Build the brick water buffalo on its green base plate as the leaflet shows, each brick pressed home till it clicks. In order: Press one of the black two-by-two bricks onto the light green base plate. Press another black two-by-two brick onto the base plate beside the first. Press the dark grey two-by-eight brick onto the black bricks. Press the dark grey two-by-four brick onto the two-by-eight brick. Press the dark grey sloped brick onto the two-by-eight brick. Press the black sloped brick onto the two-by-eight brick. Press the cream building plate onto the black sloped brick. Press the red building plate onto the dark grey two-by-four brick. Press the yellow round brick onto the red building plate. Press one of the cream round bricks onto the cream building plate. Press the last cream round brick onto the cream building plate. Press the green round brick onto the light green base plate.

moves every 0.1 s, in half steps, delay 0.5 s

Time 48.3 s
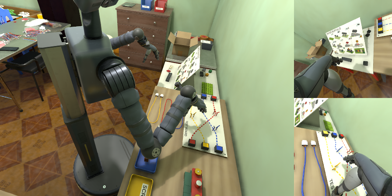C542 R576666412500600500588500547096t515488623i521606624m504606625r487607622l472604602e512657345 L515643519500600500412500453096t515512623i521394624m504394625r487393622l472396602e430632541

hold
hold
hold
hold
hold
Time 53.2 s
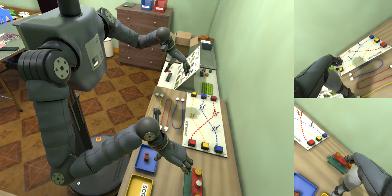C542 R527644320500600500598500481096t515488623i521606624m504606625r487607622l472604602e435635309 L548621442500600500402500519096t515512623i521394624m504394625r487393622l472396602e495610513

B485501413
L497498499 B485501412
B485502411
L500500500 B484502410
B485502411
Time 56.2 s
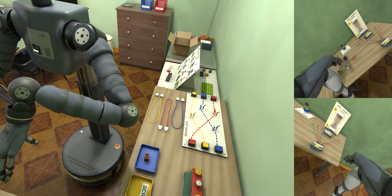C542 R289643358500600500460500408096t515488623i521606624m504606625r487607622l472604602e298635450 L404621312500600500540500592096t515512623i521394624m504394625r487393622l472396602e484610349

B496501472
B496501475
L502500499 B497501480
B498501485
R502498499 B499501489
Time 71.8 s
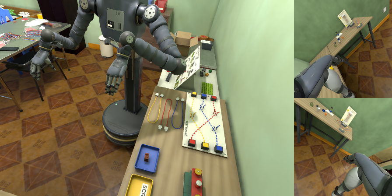C542 R353643458500600500457500410096t515488623i521606624m504606625r487607622l472604602e364635549 L466620408500600500543500590096t515512623i521394624m504394625r487393622l472396602e547609442

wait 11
B501500494
B503500484
B505500470
R496502502 L496500500 B507500458
B509500447
B511499439
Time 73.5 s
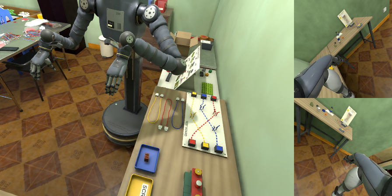C542 R353643458500600500457500410096t515488623i521606624m504606625r487607622l472604602e364635550 L466621408500600500543500590096t515512623i521394624m504394625r487393622l472396602e547609441

R498500501 L498500501 B513499432
B514499426
R498500501 L497500499 B514499423
B514499421
B514499423
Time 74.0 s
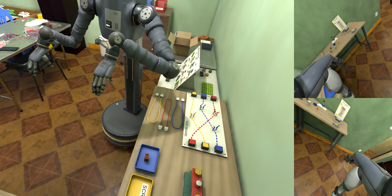C542 R343643469500600500447500415096t515488623i521606624m504606625r487607622l472604602e365635559 L449620406500600500553500585096t515512623i521394624m504394625r487393622l472396602e534610430

B513499426
B512499431
B511499438
B510499447
B508499457
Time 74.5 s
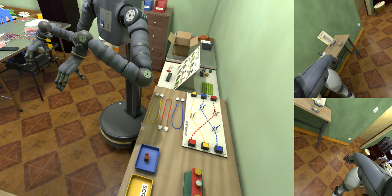C542 R324643500500600500426500433096t515488623i521606624m504606625r487607622l472604602e369635580 L408621410500600500574500567096t515512623i521394624m504394625r487393622l472396602e497610411

L503500499 B505500469
R502498497 B503500482
L505498498 B501500495
R502498496 B502500509
L504500497 B505500523
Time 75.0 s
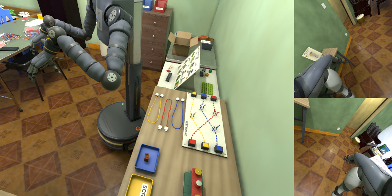C542 R315643531500600500412500453096t515488623i521606624m504606625r487607622l472604602e379635598 L375621423500600500588500547096t515512623i521394624m504394625r487393622l472396602e461610402

R499500497 B508500538
R499502495 B511500551
L500502496 B513500561
B515501569
R501498498 B516501575
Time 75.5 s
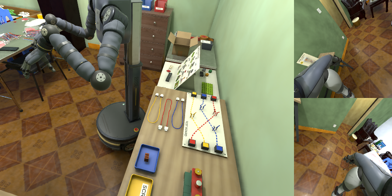C542 R313643536500600500410500457096t515488623i521606624m504606625r487607622l472604602e379635599 L369620426500600500590500543096t515512623i521394624m504394625r487393622l472396602e455609401

B517501577
B517501576
B516501573
R500500500 B514501567
B512501557
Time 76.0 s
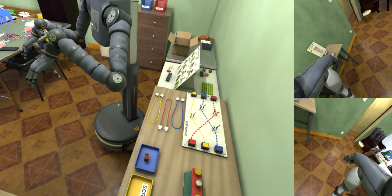C542 R309643503500600500421500439096t515488623i521606624m504606625r487607622l472604602e359635576 L387621407500600500579500561096t515512623i521394624m504394625r487393622l472396602e478609400

B510500546
B507500533
R498500504 L497498502 B504500519
hold
R498500505 L497498504
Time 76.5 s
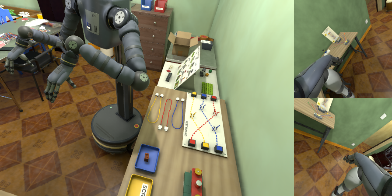C542 R313643464500600500437500422096t515488623i521606624m504606625r487607622l472604602e345635551 L411621390500600500563500578096t515512623i521394624m504394625r487393622l472396602e499609405

hold
hold
hold
hold
hold
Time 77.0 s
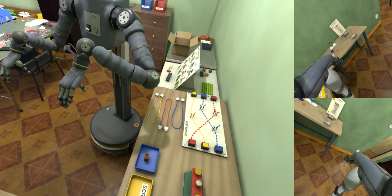C542 R318643448500600500446500416096t515488623i521606624m504606625r487607622l472604602e340635538 L424621385500600500554500584096t515512623i521394624m504394625r487393622l472396602e509609409

hold
B498500500
B491500501
B480500501
B469500502
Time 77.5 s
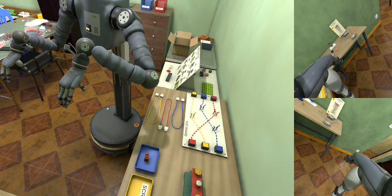C542 R317643449500600500446500416096t515488623i521606624m504606625r487607622l472604602e340635538 L423620385500600500554500584096t515512623i521394624m504394625r487393622l472396602e508609408

B459500502
B450500503
B443500503
B437500504
B434500504
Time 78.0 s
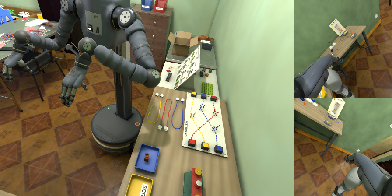C542 R321644454500600500446500416096t515488623i521606624m504606625r487607622l472604602e344635544 L427621391500600501554499584096t515512623i521394624m504394625r487393622l472396602e513609415

B432500505
B432500505
B434500505
B438500505
B444500504
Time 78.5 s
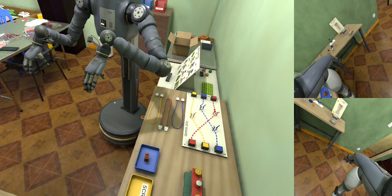C542 R337644476500600500447500415096t515488623i521606624m504606625r487607622l472604602e357635563 L443621414500600500553500585096t515512623i521394624m504394625r487393622l472396602e526609436

B452500504
B461500503
B470500503
B481500501
B492500501
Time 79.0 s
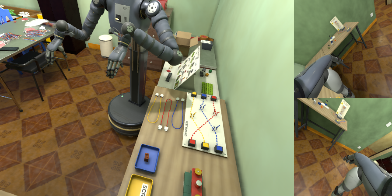C542 R356643504500600500449500414096t515488623i521606624m504606625r487607622l472604602e375635592 L464620444500600500551500586096t515512623i521394624m504394625r487393622l472396602e546609467

B499500506
B501500517
B501500531
R504498500 L505498502 B500500543
B500500553
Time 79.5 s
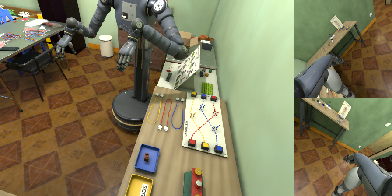C542 R366643518500600500449499414096t515488623i521606624m504606625r487607622l472604602e384635607 L474620459500600500551500586096t515512623i521394624m504394625r487393622l472396602e557609484

R504498499 L504500500 B500500562
B500500569
B500500575
L502500501 B500500578
B500500579
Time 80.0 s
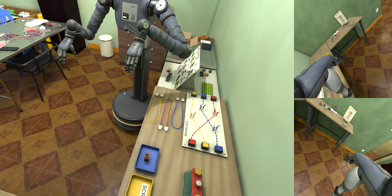C542 R373644505500600500458500409096t515488623i521606624m504606625r487607622l472604602e383635599 L487620457500600500542500591096t515512623i521394624m504394625r487393622l472396602e566609490

B500500578
B500500575
R500500500 B500500569
B500500562
L498498500 B500500553
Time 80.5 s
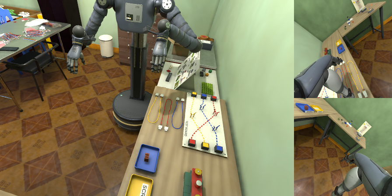C542 R400644478500600500484500401096t515488623i521606624m504606625r487607622l472604602e385635572 L522621462500600500516500599096t515512623i521394624m504394625r487393622l472396602e589609514

B500500543
R498500502 B500500530
R496500501 L496500499 B500500518
hold
R496500499 L497500497
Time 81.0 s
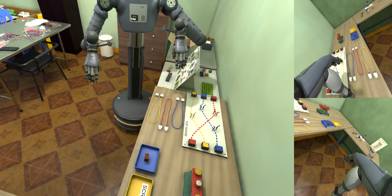C542 R432643460500600500510500400096t515488623i521606624m504606625r487607622l472604602e393635546 L554621476500600500490500600096t515512623i521394624m504394625r487393622l472396602e605609544

hold
L500500500
hold
hold
hold
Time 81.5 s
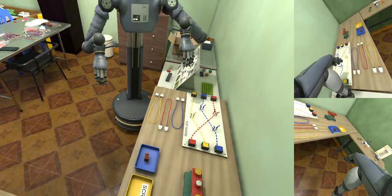C542 R442643456500600500518500402096t515488623i521606624m504606625r487607622l472604602e398635537 L562620481500600500482500598096t515512623i521394624m504394625r487393622l472396602e609609556

E503500
E513501
E530503
E553506
E577509
E601512
E622515
